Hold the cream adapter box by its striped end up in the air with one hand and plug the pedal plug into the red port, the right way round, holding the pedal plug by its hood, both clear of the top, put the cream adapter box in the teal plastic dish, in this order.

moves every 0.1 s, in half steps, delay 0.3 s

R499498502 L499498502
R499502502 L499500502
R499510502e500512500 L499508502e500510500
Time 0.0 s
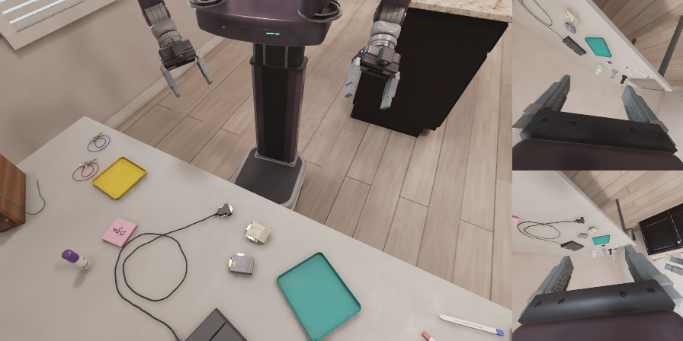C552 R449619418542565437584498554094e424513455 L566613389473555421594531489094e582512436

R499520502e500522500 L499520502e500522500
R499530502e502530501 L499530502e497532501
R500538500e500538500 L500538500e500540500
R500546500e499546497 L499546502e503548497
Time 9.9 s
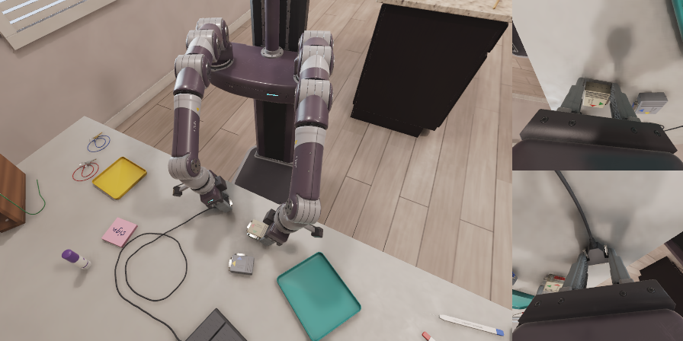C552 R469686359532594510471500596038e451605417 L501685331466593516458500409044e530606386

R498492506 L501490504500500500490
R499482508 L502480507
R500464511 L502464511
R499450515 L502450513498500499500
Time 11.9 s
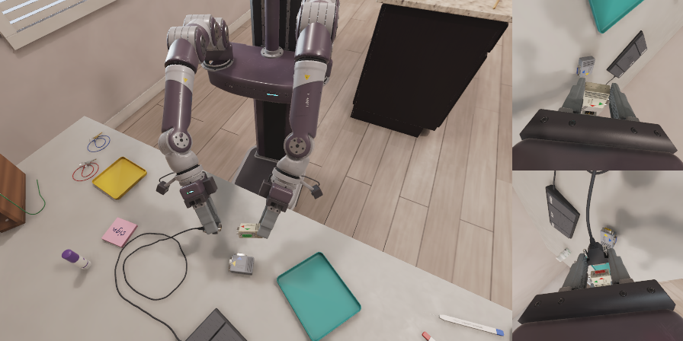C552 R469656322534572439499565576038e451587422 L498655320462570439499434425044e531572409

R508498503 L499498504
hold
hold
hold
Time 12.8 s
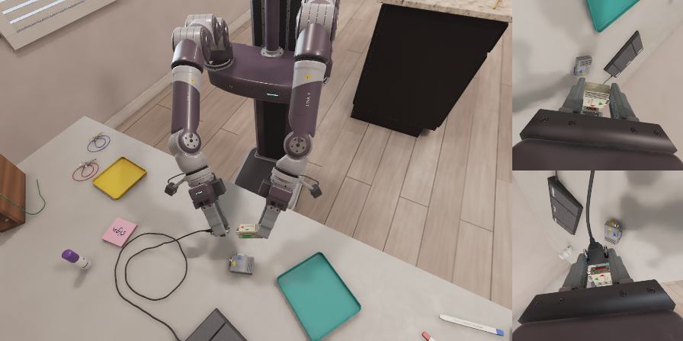C552 R474656321533570437500567574038e453588422 L498655319462569438500433425044e531573409

R509498503
hold
hold
hold
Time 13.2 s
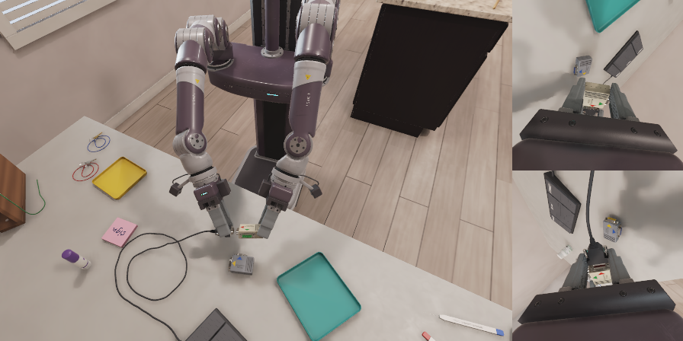C552 R476656321533571438500566575038e455588421 L498655319462569438500433425044e531573409

R501496503498502499500
R503496503
R505498504
R508500503
R508500503
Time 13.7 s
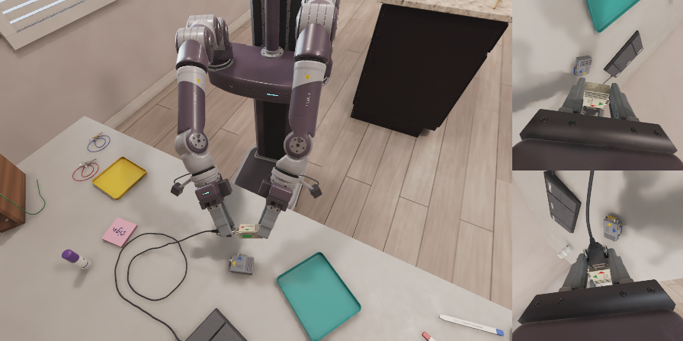C552 R477656321533570437501567575038e455588422 L498655319462569438500433425044e531573409

R508498503501498498500
R512498502499496496500
R512498502
R510498501
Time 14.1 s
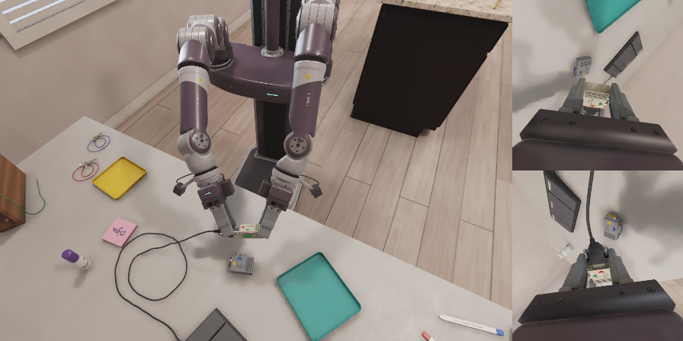C552 R478656321533570437500566575038e456588421 L498655319462569438500433425044e531573409

hold
hold
hold
R511498504
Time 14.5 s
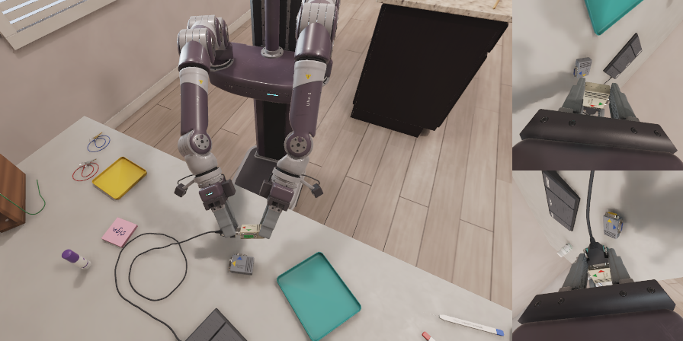C552 R479657321534570437501567575038e456589421 L499655319463569438500433425044e531573409

R516498503501496498500
R516498503500492500500
R512498502499488504500
R512498502501488504500
hold
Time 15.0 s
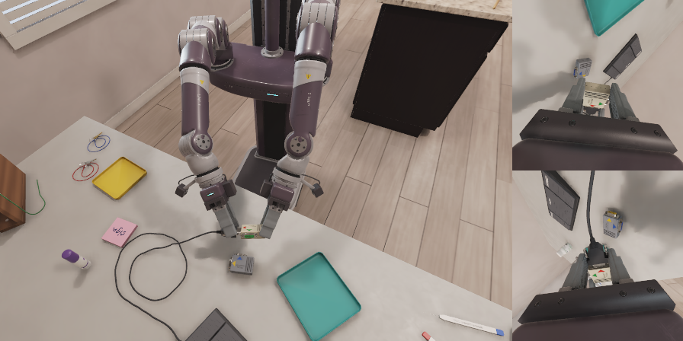C552 R480657321534571438498567574038e457589421 L499655319464569438500433425044e531573409

R511498504499504491500
R513500506500514483500
R513498506500514483500
R511498504500506489500
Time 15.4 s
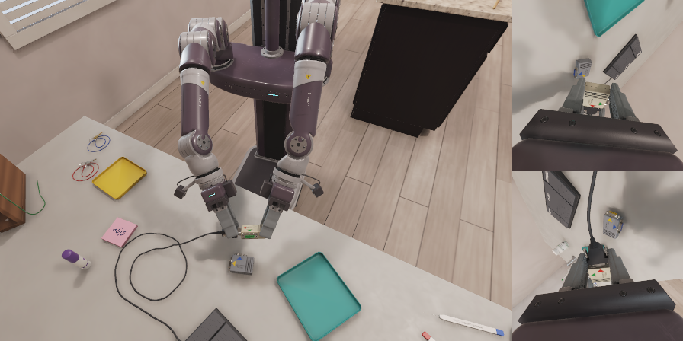C552 R480657321535570438499567574038e457589421 L499655319464570438500433425044e531572409

R512498502500492500500
R510498501500482511500
R510496501500482513500
R509496503500488506500
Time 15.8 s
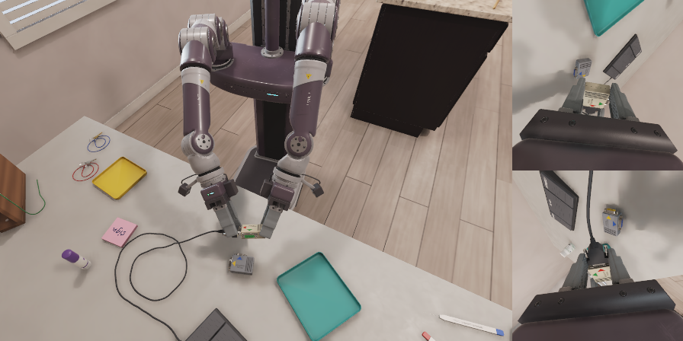C552 R480657321535569436504567574038e457589421 L499655319464569438500433425044e531573409

R511498506501498498500
R511500506499506491500
R509500503499504491500
hold
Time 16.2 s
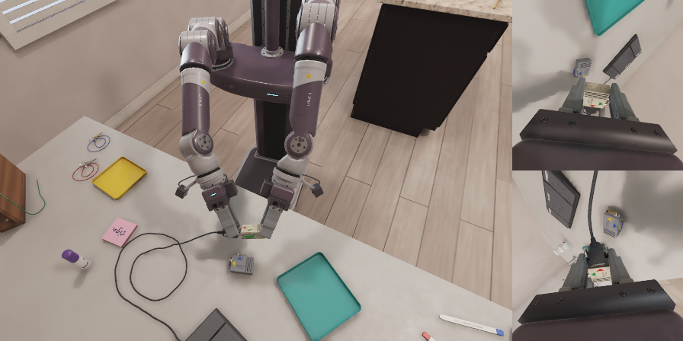C552 R481656321534571438496566575038e457589421 L499655319463569438501433425044e531573409

hold
R509498503
hold
R505496504501500498500
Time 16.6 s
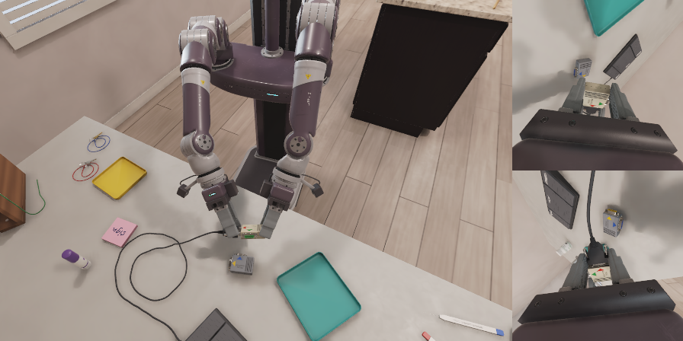C552 R481657321534570437500567574038e457589421 L499655319464570438500433425044e531572409

R498494506500502500500
R494494504499502502500
R492494504499502502500
R490496505
R488496504499502502500
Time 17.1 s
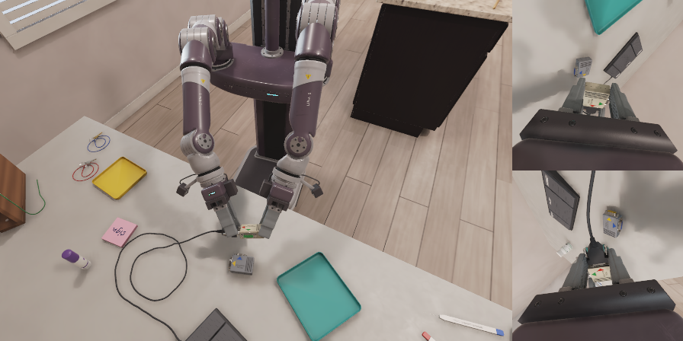C552 R480656321533570437500567574038e457588421 L498655320462569438500433425044e531573409

hold
hold
hold
R497498503500500500500
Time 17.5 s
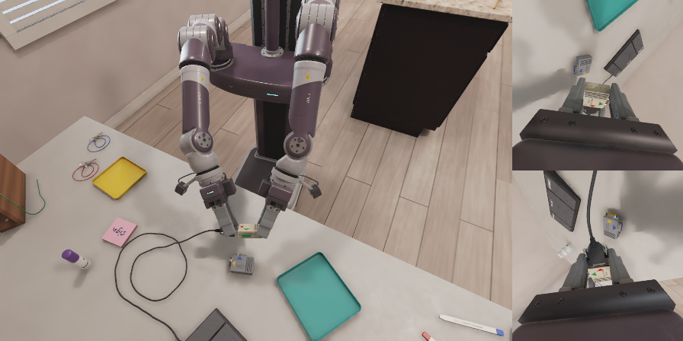C552 R479656321532570437500567574038e457587422 L497655320461569439500433425044e531573409

R501498503501500498521
hold
R499498504500500500500
hold
R499496504
R497490509
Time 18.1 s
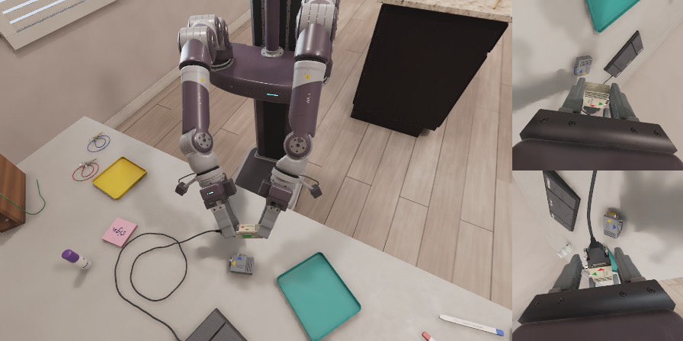C552 R479656321532570437500567575059e457588422 L498655319462569438500433425044e531573409

R492482516
R486472527 L501498503499498502500
R479466535 L502498501499494502500
R476468534 L511500493497484503500
R474478527 L519502488495472507500
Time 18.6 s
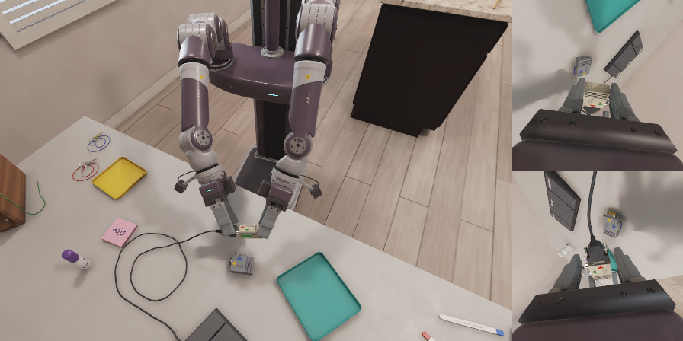C552 R478654323532570437500567574059e456582424 L498655319462569438500433425044e531573409

R472490520 L527506482498460512500
R471496515 L533508478500452513500
R470500513 L535510478502450513500
R470498513 L536510481504448514500
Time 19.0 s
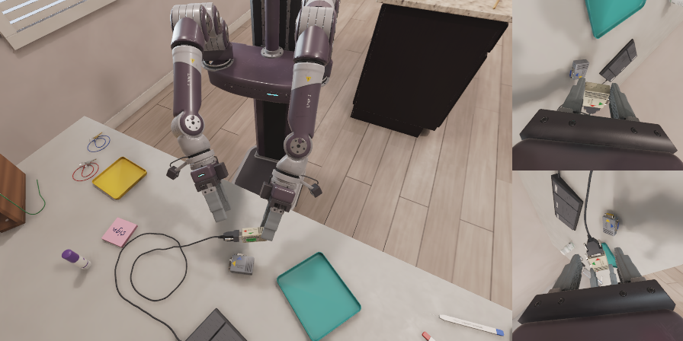C552 R473648329532570437501567574059e453575428 L501656317469566432515433428044e530577411

R470496513 L536510483506450515500
R469498515 L536512483507450517500
R469500515 L536512481509450518500
R472500514 L536512481512452519500
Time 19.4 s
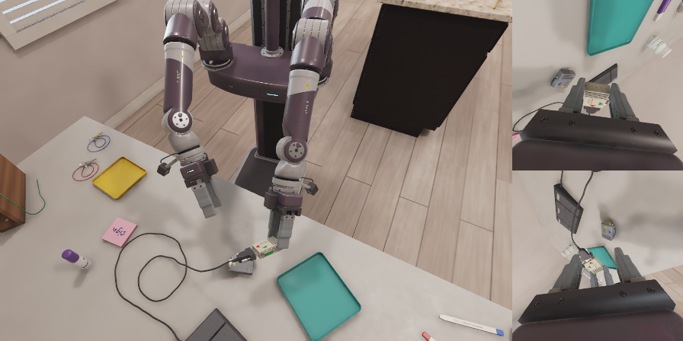C552 R466648332532570437501567574059e450574429 L510659311491567426551439440044e529584412

R470498513 L536512483514454520500
R470498513 L535514485516454522500
R470498513 L533512484517456525500
R472498514 L531512485519460526500
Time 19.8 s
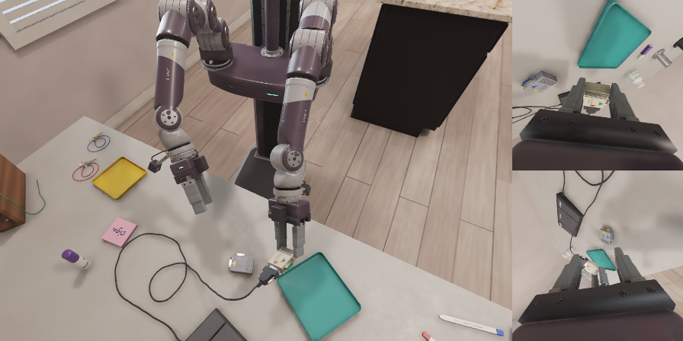C552 R460648334532570437501567574059e446572431 L517662307506572431576452456044e528586405

R472498514 L531514485520464528500
R470498513 L529514485521466531500
R475498512 L526516486519468532500
R476500513 L523520489517474529500
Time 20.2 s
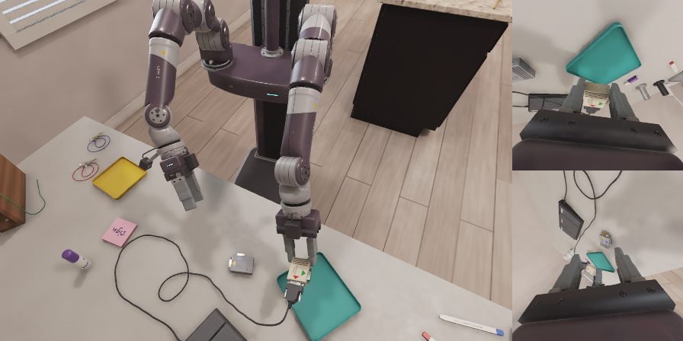C552 R453648336532570437501567574059e443571432 L524666304511583446594473478044e530590396

R484500509 L515526493512484521500
R490498505 L508532496506492513500
L502536501501496504500
L499536502
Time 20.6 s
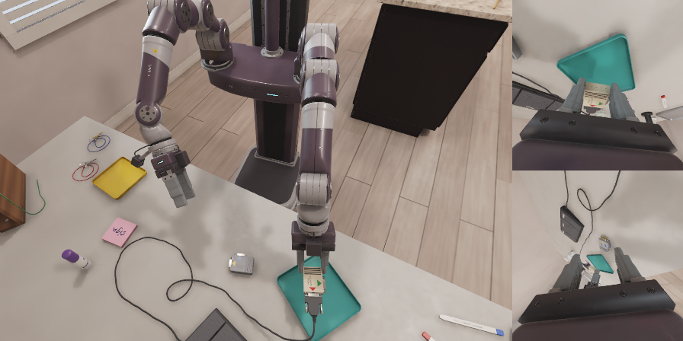C552 R448648338532570437501567575059e440571433 L529671300502592461600496497044e535599389

R499498504 L499526502
L501518504
hold
L499500504
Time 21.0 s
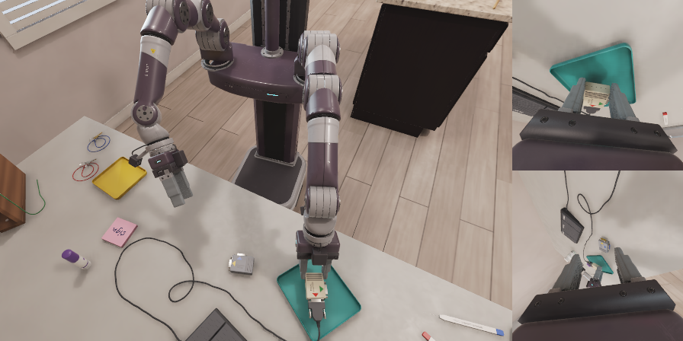C552 R447648338532570437500567575059e440571433 L530680300500593462600500499044e536605388

hold
hold
hold
L501500503
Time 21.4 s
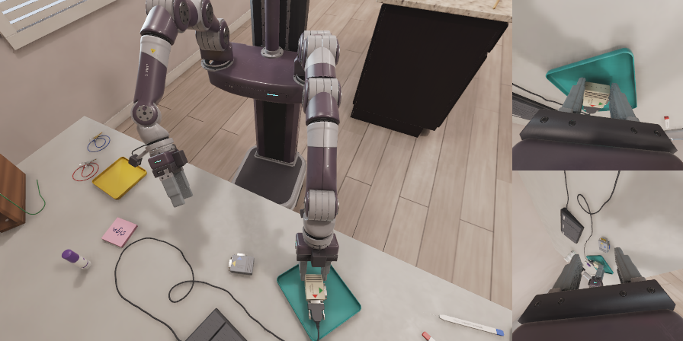C552 R447648338532570437500567575059e440571433 L530681300500592462600500499044e535606388

L501506503
L499508504
L499508504
L499506504
L499504502
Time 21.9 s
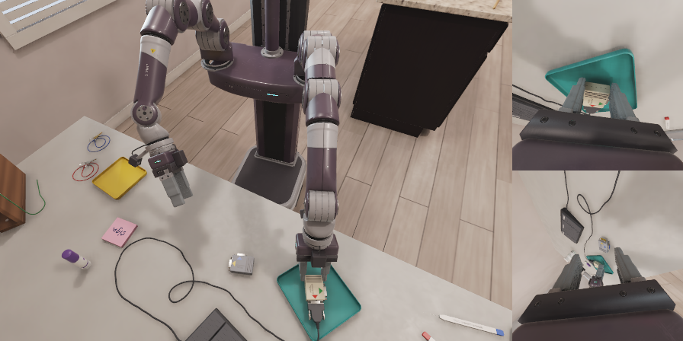C552 R447648338532570437501567575059e440571433 L530682300500592462600500499044e535607387

L499496504
L501496504
hold
hold
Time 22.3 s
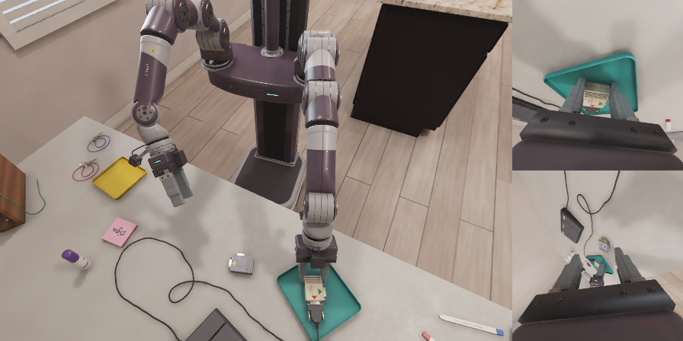C552 R447648338532570437501567575059e440571433 L530684300500592461600500499044e535608387

hold
hold
L499498502500500500517
hold
hold
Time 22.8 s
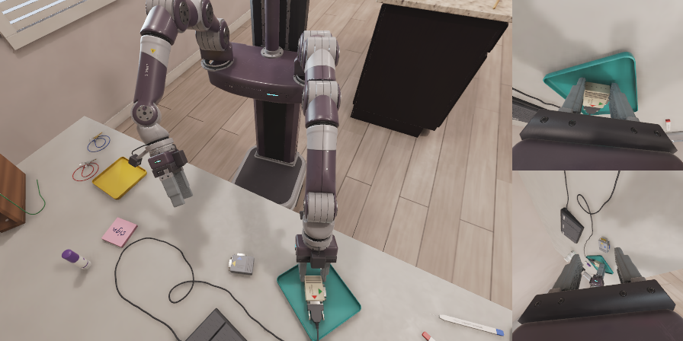C552 R447648338532570437501567575059e440571433 L530684300500592462600500499045e535608387

hold
L499496504
L499490504
L501482504
L500468506
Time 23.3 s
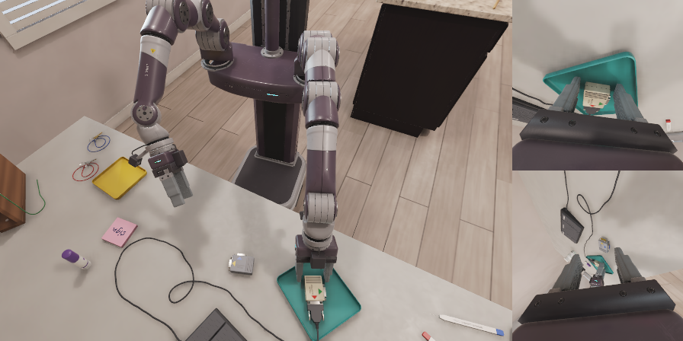C552 R447648338532570437501567575059e440571433 L530684300500592462600500499061e535608387

L499458510
L499448515
L500444523
L503440539
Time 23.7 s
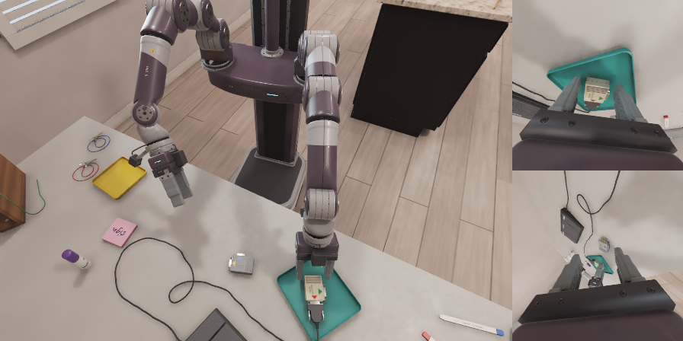C552 R447648338532570437501567575059e440571433 L530678300500592462600500499061e535602388

L504438554
L504440563
L504446563
L503458547
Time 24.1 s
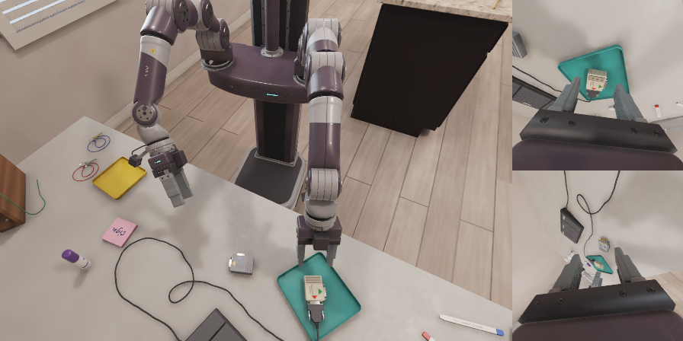C552 R447648338532571437500567575059e440571433 L530664310500592461600500499061e536587395

L501472532
L500488517
hold
L501498503
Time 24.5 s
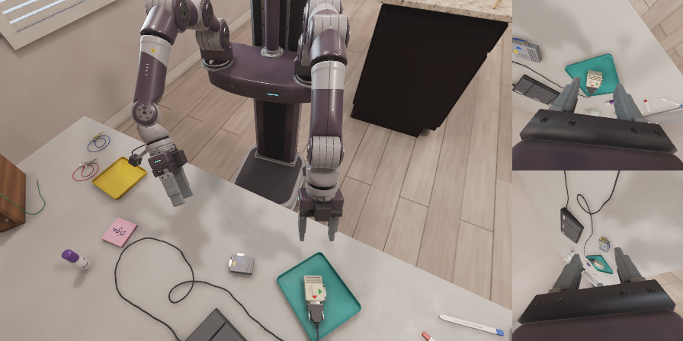C552 R447648338532570437500567575059e440571433 L531656318500592461600500499061e537575403

hold
hold
hold
hold
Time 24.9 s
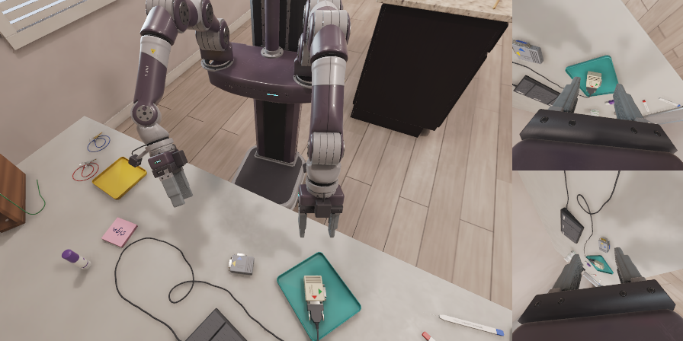C552 R447648338532570437501567575059e440571433 L531656319500592462600500499061e537574404

hold
hold
hold
hold
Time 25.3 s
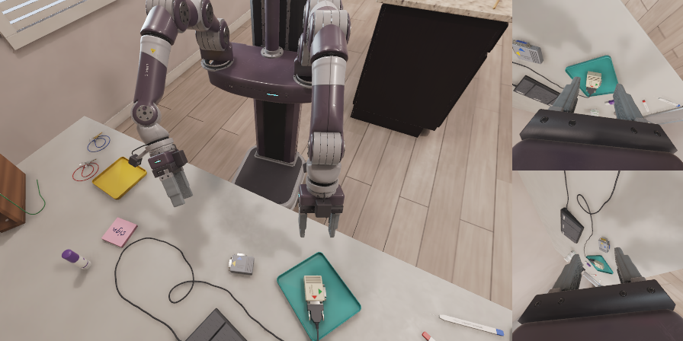C552 R447648338532570437501567575059e440571433 L531656319500592462600500499061e537574404

hold
hold
hold
hold
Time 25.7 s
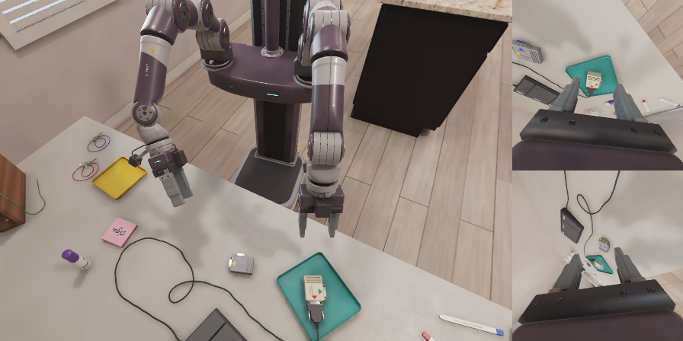C552 R447648338532570437501567575059e440571433 L531656319500592462600500499061e537574404

done
